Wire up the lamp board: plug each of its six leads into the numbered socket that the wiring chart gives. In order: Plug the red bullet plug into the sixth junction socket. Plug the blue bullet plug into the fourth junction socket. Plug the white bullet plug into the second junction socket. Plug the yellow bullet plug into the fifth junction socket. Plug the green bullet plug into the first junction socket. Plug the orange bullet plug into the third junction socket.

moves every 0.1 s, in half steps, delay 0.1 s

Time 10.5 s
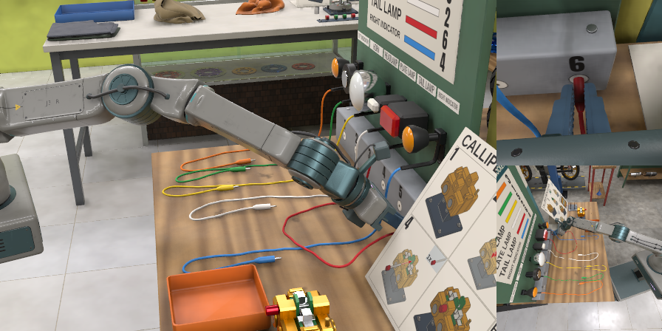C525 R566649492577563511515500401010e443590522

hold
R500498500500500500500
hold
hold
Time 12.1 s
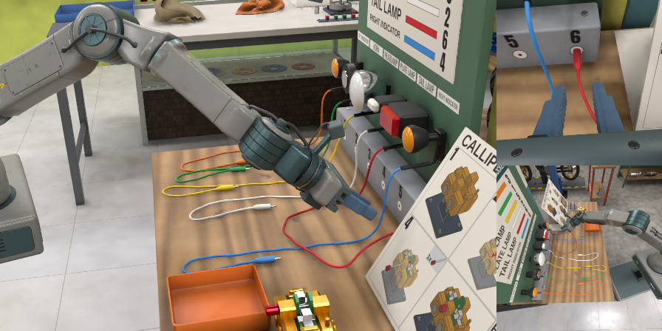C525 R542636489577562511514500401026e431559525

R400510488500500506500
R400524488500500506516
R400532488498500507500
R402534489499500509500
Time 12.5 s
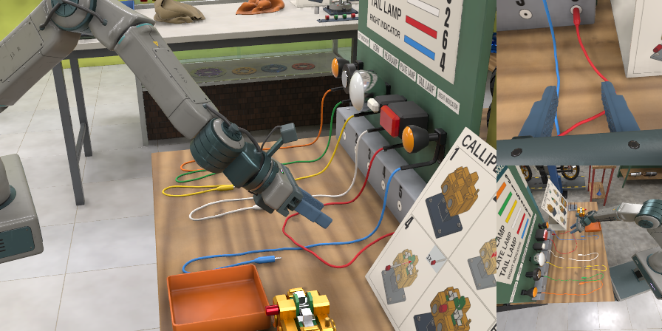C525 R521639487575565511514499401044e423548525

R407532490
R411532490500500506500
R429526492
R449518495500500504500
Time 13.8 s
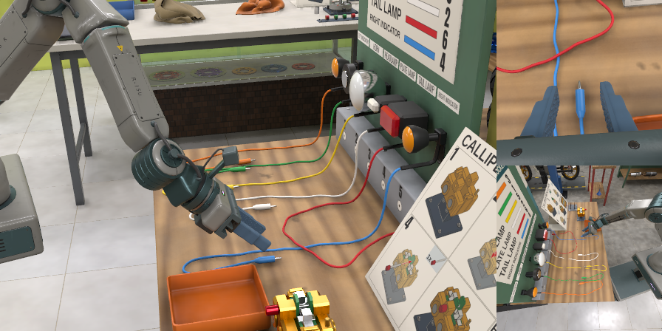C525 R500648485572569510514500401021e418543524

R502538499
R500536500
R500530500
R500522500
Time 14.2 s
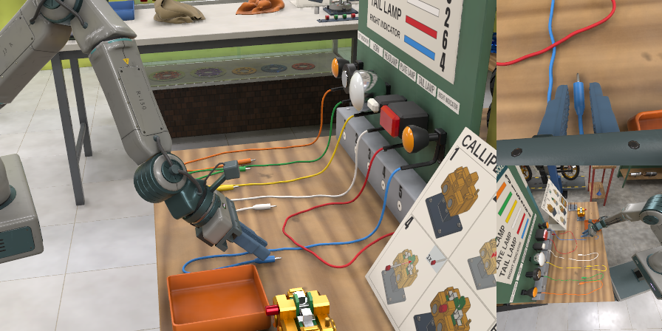C525 R500655485572569510513500401020e422548523

R500512500
hold
hold
R500498500500500500495
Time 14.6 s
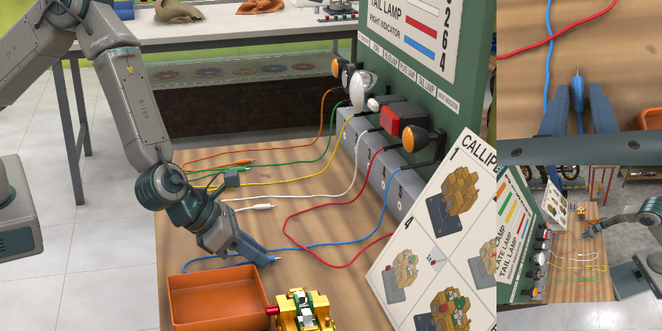C525 R500657485572569510513500401020e423549523

hold
hold
R500500500
R500500500500500500485
hold
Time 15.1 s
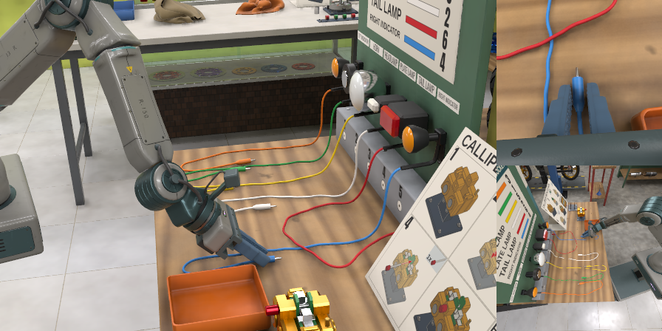C525 R500657485572569510513500401010e423549523

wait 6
R501500502
hold
hold
hold
R510480503
R521458505
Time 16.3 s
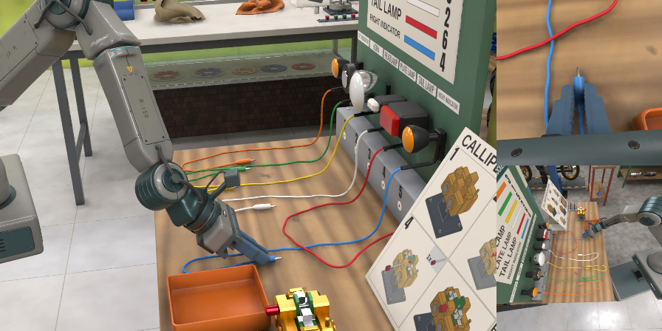C525 R501656485572569510513500401010e423548523

R533434515
R541426530
R548430555
R547444576
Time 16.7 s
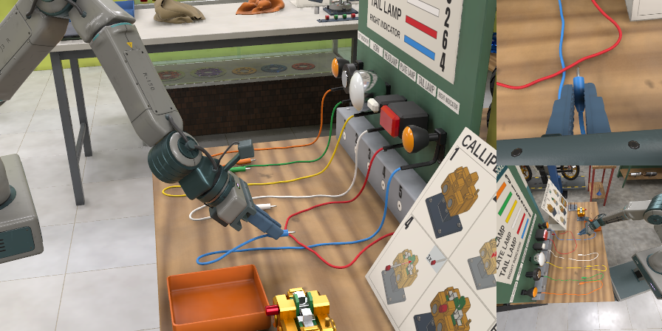C525 R509642491572569510514500401010e418542527

R542464591
R539478599
R536486602
R538488603
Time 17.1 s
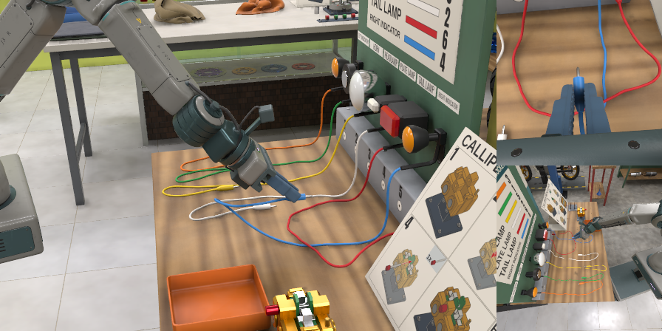C525 R517636511571569510514500401010e416540537

R545490599502498499500
R555494591
R572502574
R585508556
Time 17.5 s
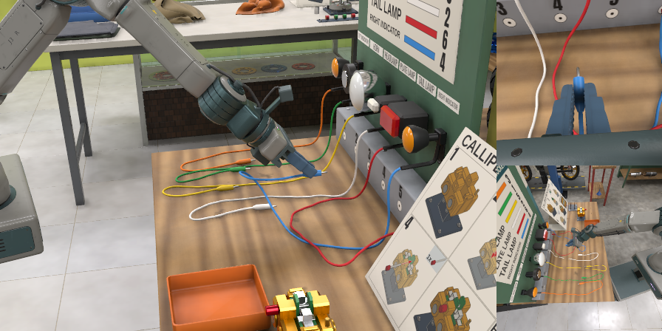C525 R528635529571569511515501401010e419543544

R595516537
R594520523499500498500
R578528514
R559536510
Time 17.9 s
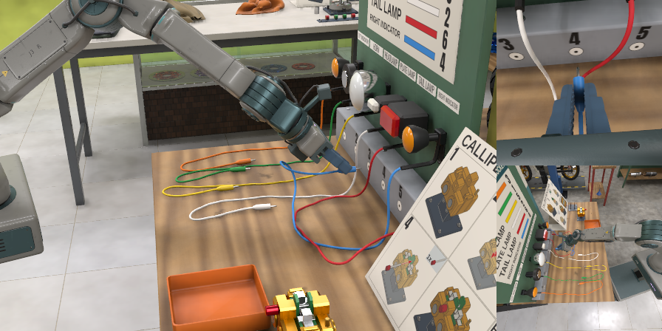C525 R547640535571569511514500401010e430558549

R541540506
R528538500
R515530501
R508520499
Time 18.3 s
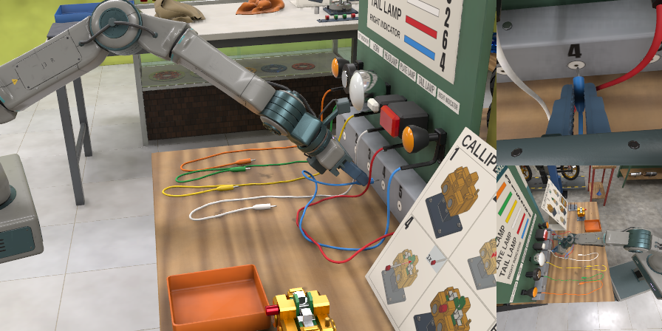C525 R553647536572569511514501401010e435567549

R504510500
hold
hold
hold
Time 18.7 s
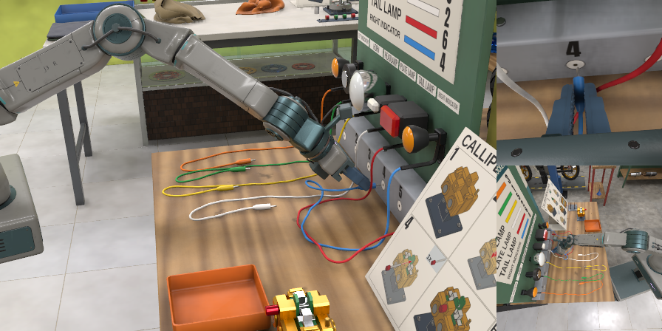C525 R554648536572569511514501401010e436569549

hold
R500502500498498501500
R501504502
R504504505
R508502504
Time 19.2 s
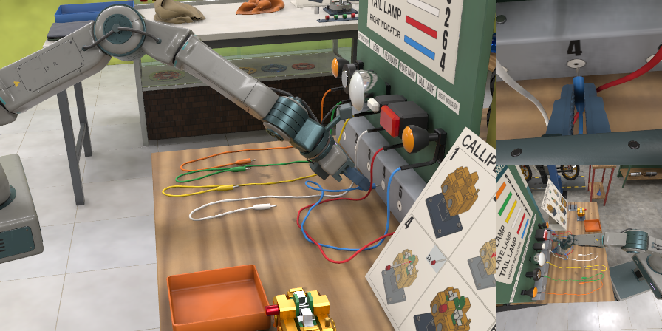C525 R554649536572569511515500401010e436569549

R510500503
R511500502
R510500503
R511500502
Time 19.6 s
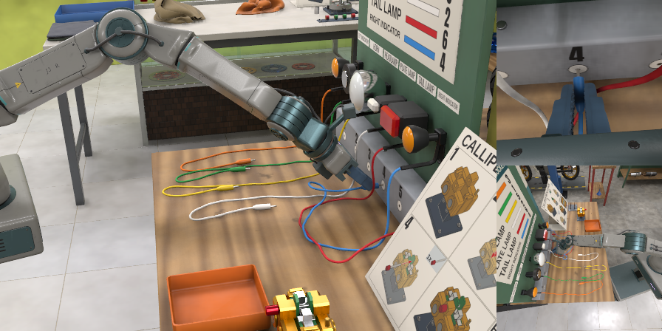C525 R556649536572569511515500401010e437571550

R514500503
R514500503500500500500
R514500503
R517502505
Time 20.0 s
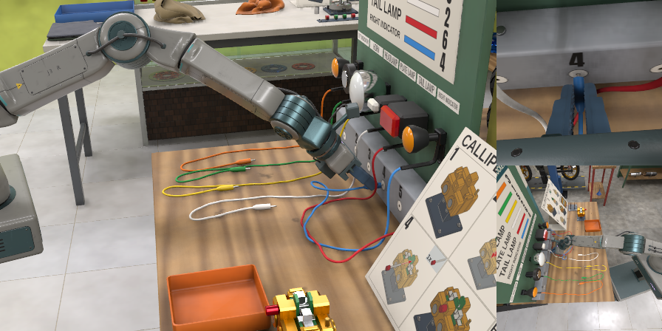C525 R558649537571570511515500401010e438574550

R518502504
R521502505
R517502505
hold
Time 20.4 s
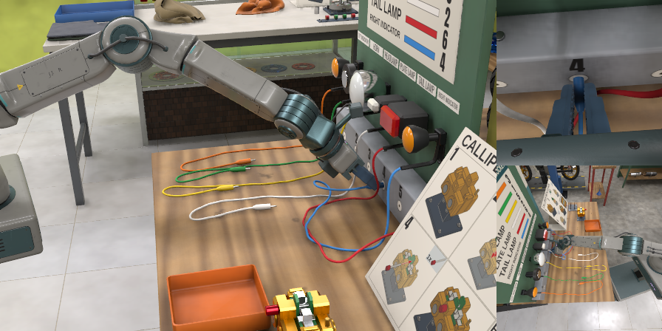C525 R559649537570570511515500401010e439576551

hold
R507502502
R498502501
R496502500
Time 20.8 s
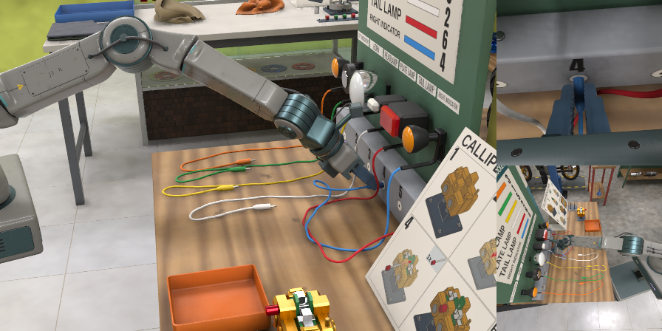C525 R559649537571569510515500401010e438574551

hold
hold
R498500501501500502516
R498498501
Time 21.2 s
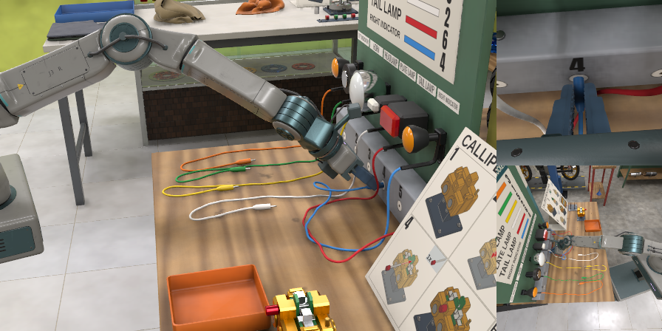C525 R559649537572569510514500401012e438574550

R482486498
R463472492
R440454488
R425448487
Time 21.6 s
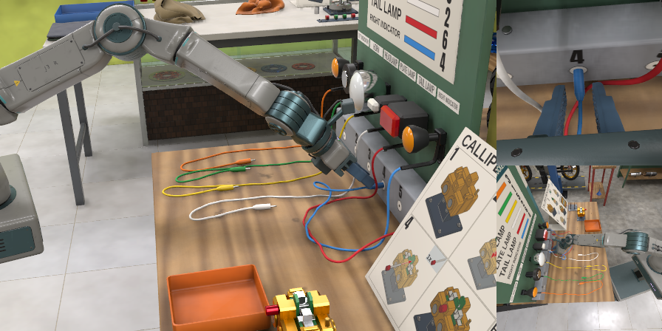C525 R552644536571569511515500401026e434565550

R410450488500500500500
R402462487500500500503
R398482489500504500500
R397504491501506502513
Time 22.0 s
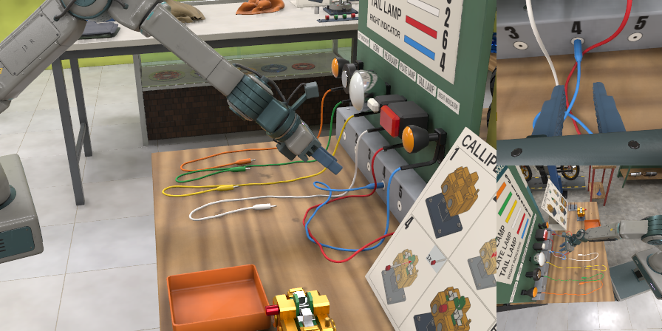C525 R532636534572569510514500401029e420545546

R396524496501506502500
R399536499501506502505e464474537
R404538499501506502500
R412536498500506500500
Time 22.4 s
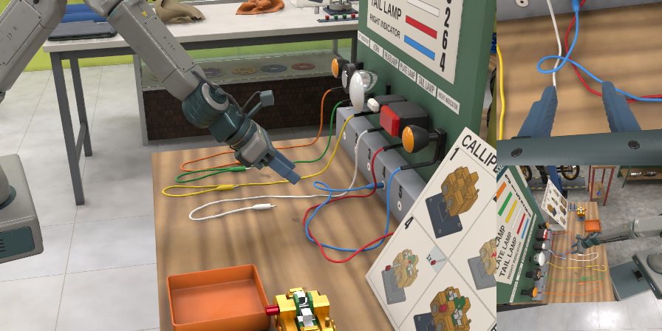C525 R511642534572569507510500400045e412538552

R430528496
R452520498498504501500
R477510500
hold
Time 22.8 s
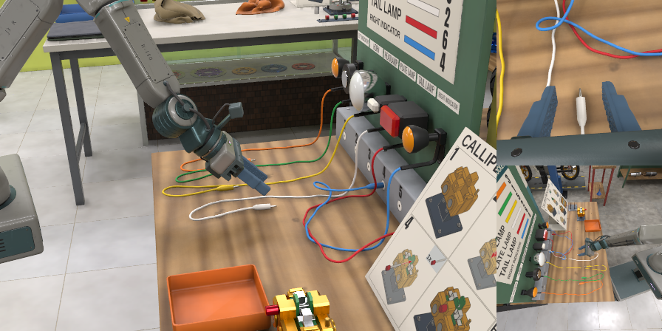C525 R500646533572570505507500400045e409538557

hold
hold
R497514499501500502477
R495530498500500500474
R495542498
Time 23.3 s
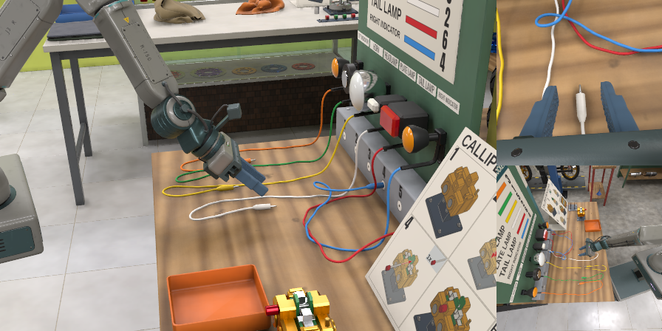C525 R500648533571570505507500400019e411540558

R496542501500498500500
R497534499
R499526498
R500514500
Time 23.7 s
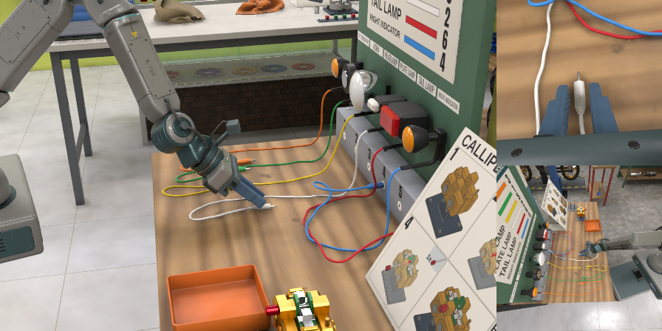C525 R499656533571570505507500400019e416545561

hold
hold
R500500500500500500496
hold
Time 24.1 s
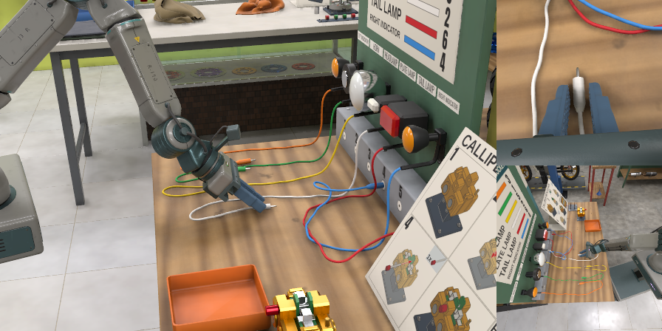C525 R499657533571570505507500400018e416545561

R500500500500500500484
hold
hold
hold
R509478501
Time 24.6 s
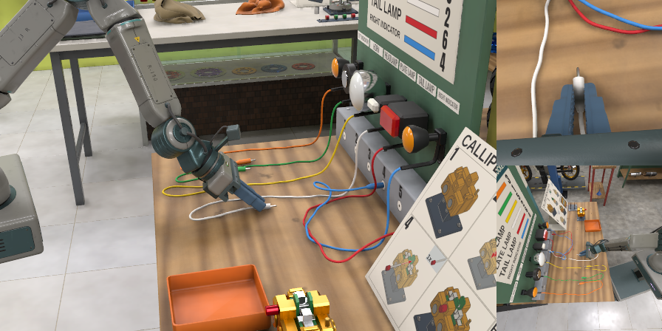C525 R499657533571570505507500400010e416545561

R519452506
R532430518
R539422537
R541430566500498500500
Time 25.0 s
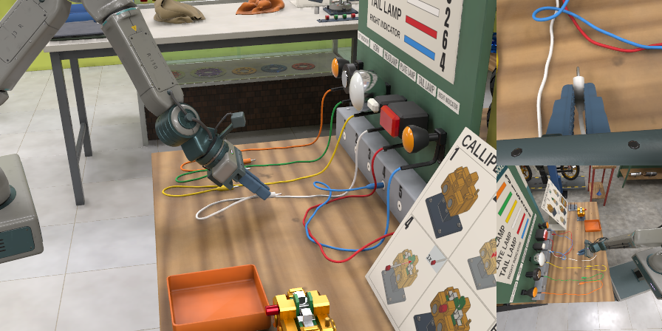C525 R504647535571570505508500400010e410538557

R539448588502496499500
R534468603502494499500
R532480610500494500500
R532484610500494500500
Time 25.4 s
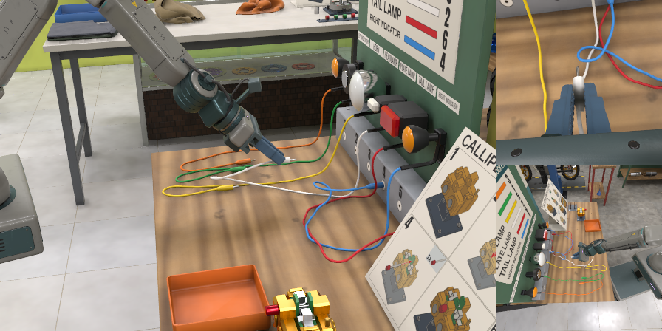C525 R512637553571570508511500401010e407536559

R539490605500496500500
R559500589500496500500
R580508573
R596514546
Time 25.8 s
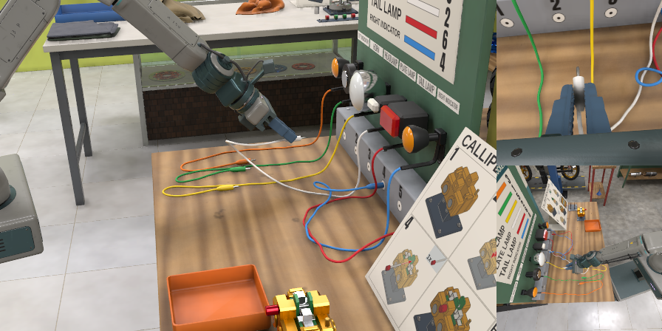C525 R522636574571570509514500401010e415542556

R599518525e581572447
R586528513e569574466
R570538510e555570486
R547542506
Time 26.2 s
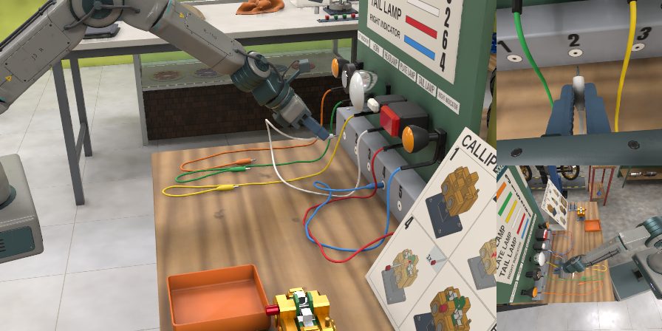C525 R540640580570570510514500401010e429557548

R531542503
R517534505
R510524503
R504512500
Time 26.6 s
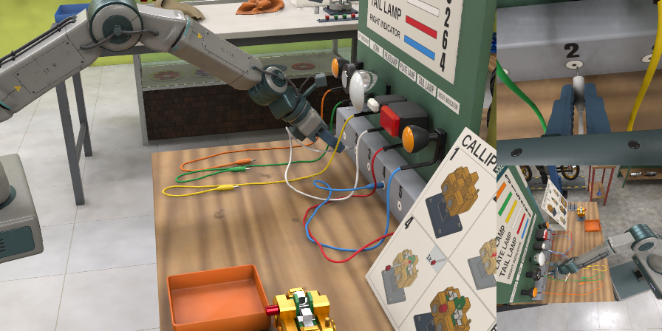C525 R546648581571570510514501401010e433564549

hold
hold
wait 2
R498500501
R497498503500498500500
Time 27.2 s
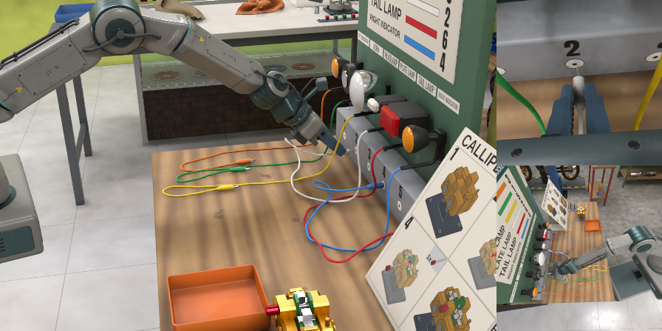C525 R547649580571570510514500401010e434564549

R500498506
R508498504
R511500500
R511500500
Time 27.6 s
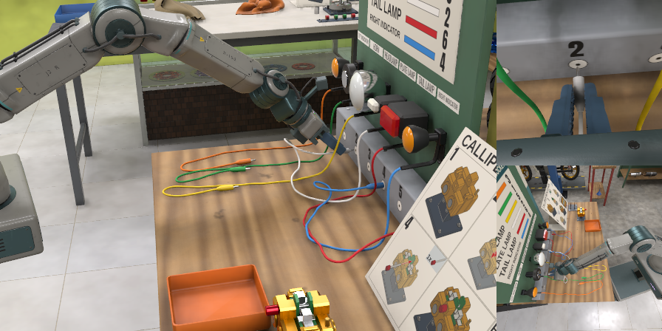C525 R548649581571570511515500401010e434565548

R510500503
R511500502
R513500501
R516500503
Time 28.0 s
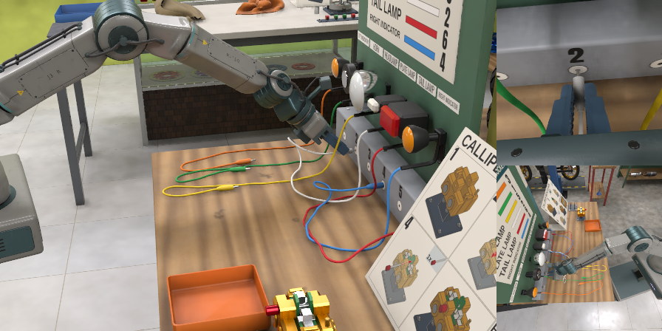C525 R549649581570570511515500401010e436567547

R515500501
R516500503499500498500
R518500502
R520500503
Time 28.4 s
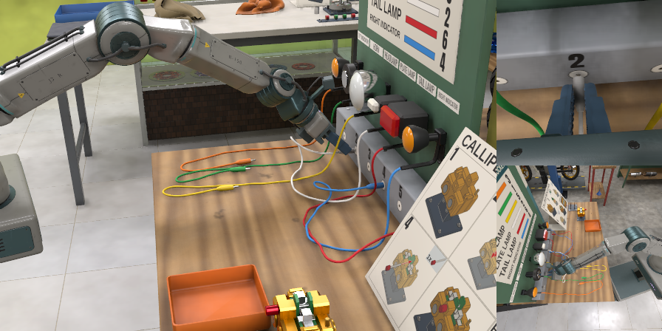C525 R550649582570571510515500401010e437569547

R518500502
hold
hold
R506500500
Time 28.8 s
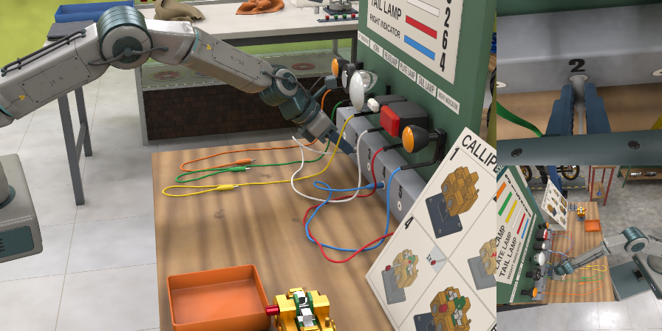C525 R551649582569571510515500401010e437570546

R497500499
R496500500
hold
hold
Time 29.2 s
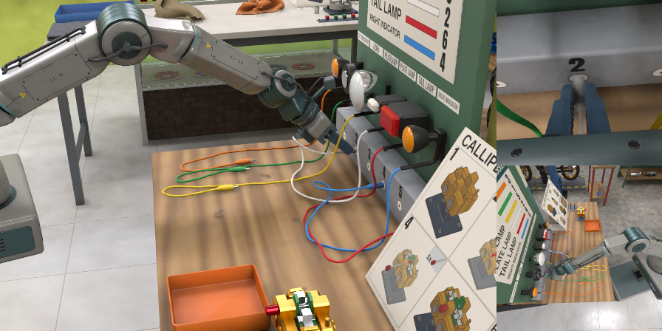C525 R551649582571570511515500401010e436569547

R497500499500500500515
R495496498
R479484495
R460468496
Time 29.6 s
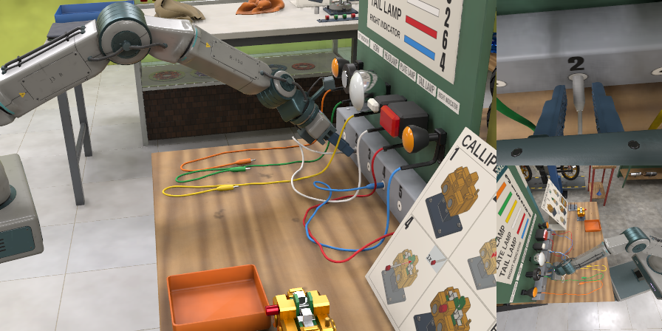C525 R550648581571570511515500401025e435566547

R435452492
R417442488
R405446480
R399460474
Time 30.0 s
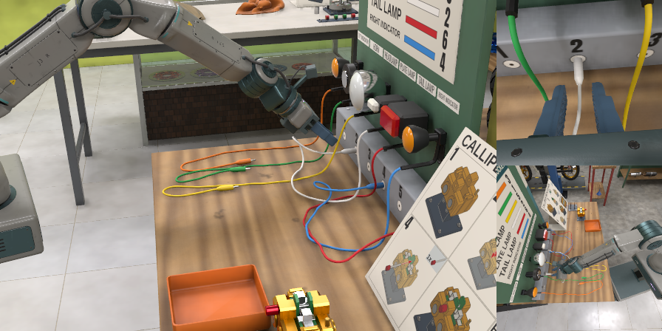C525 R536638580571569511515500401025e422548551

R395486464
R393506458499498503510
R394520456e431470566
R399524452501498502509e443480549
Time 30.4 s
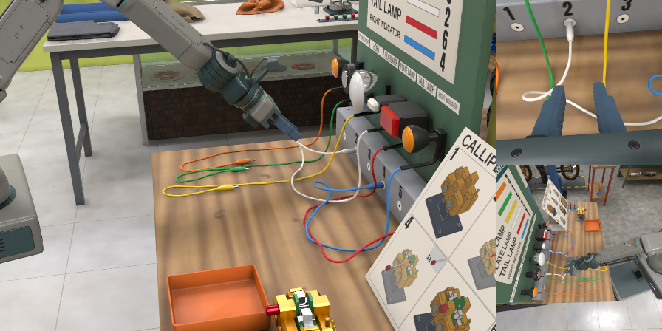C525 R515636572571570511516500401035e405537565

R402528449
R401530451499498503500
R404530452498498501500
R409528455
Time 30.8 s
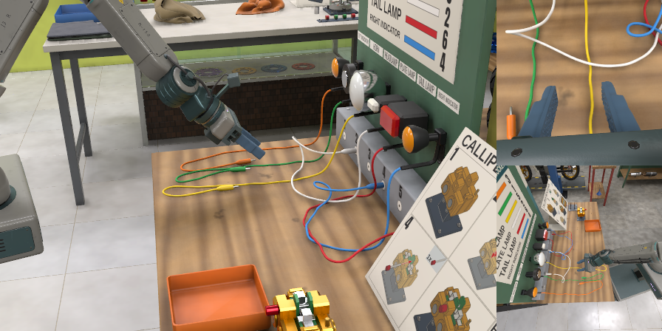C525 R494642562570571512517500401044e396535572

R427524465
R450518476501498502500
R476510487
hold
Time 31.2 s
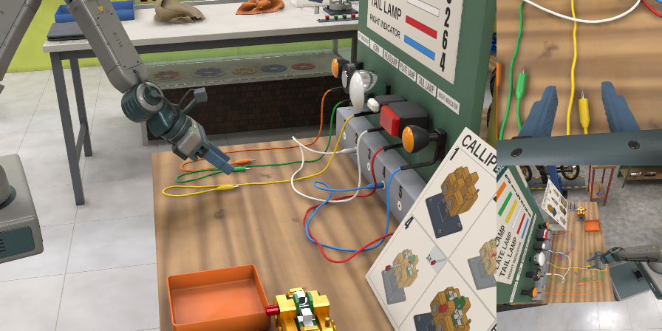C525 R480647555569571513518501402044e394534573

R500500500498500501500
R500500500
hold
R500502500500500500478
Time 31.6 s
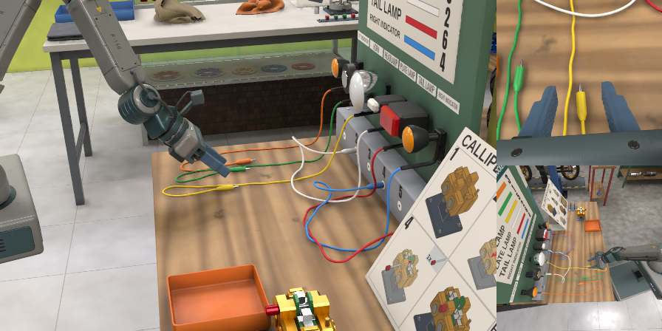C525 R480647555569571513518500402044e394534573

R497516499
R497530497500498500481
R497540497
R497540499
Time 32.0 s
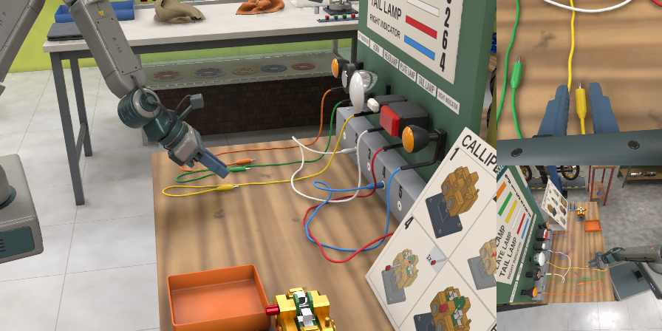C525 R480651555569571513519500402020e398538576

R498536501
R498528501
R499514498
hold
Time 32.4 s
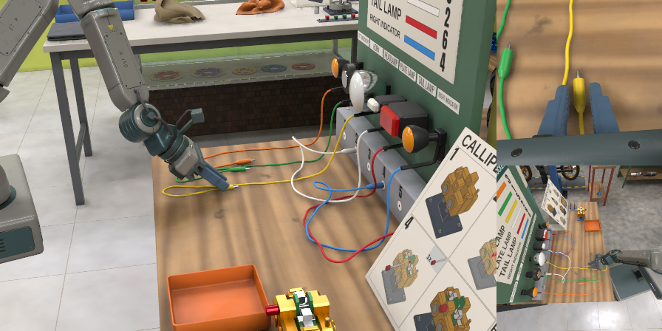C525 R479657555569571513519500402020e402543580

hold
R500504500500500500495
hold
hold
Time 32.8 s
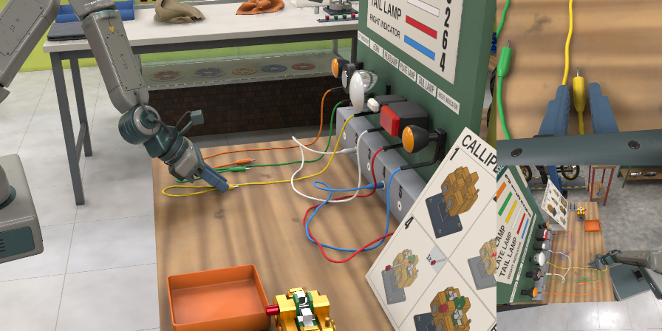C525 R479657555570570514519501402015e402543580

hold
R501502497498500501484
hold
R501502497
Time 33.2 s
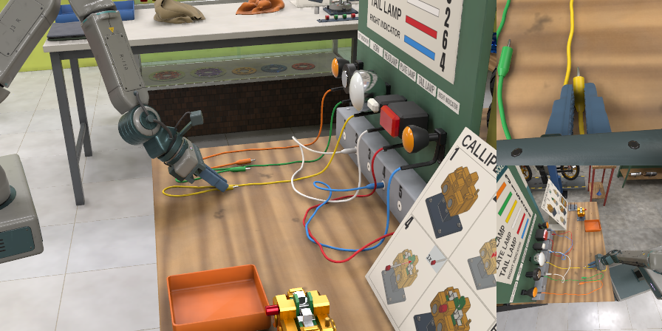C525 R479657555570570514519500402010e402543580

hold
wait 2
R511480500
R522456501
R537430495
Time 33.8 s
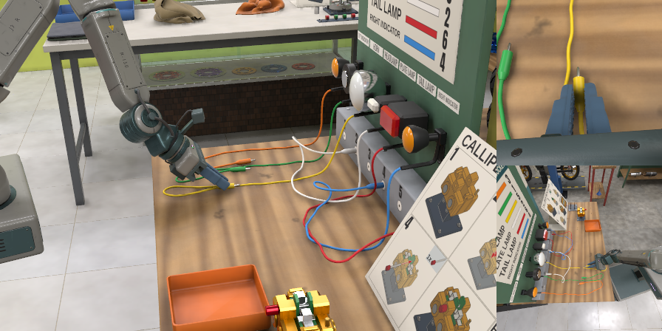C525 R481654555569571513519500402010e400540577

R550422486
R562428466501502502500
R569444445
R571462427500502500500
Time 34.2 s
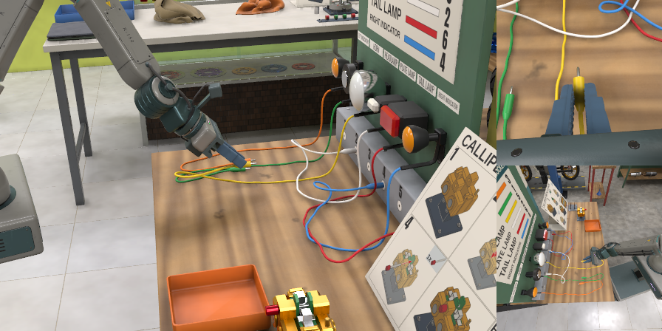C525 R493639549569571513518500402010e398532563

R570480419
R569488415500502500500
R569490415500504500500
R569490415
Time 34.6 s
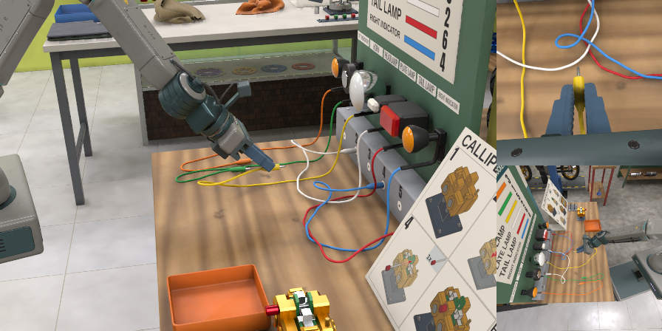C525 R508636532569571512517500401010e408536553

R569490417
R575494419499502498500
R581496430
R591504452
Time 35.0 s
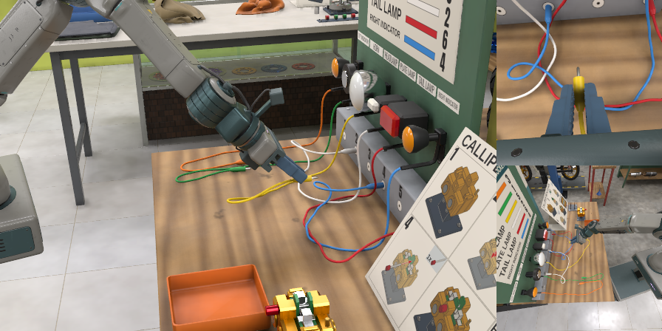C525 R524634515570571511515500401010e419544546

R599510474500502500500
R603518496
R598524511
R582532514499500498500
